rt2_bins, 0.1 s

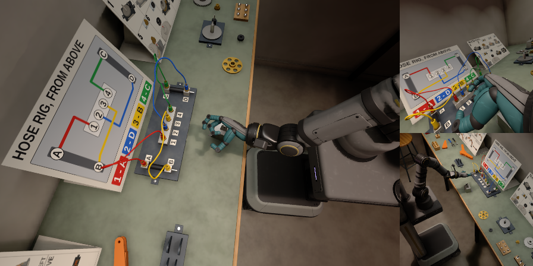R 532 66 961, 80 41 -44, 46 -89 0, 30, tips 13 10 91, 13 69 91, 6 37 63. Base. Camera 538 267 1476, 2 -38 -92, -100 -9 1

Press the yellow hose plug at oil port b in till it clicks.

1 128 128 128 128 128 128 160 128 128 128 128 128 128 128 128 128 128 128 128
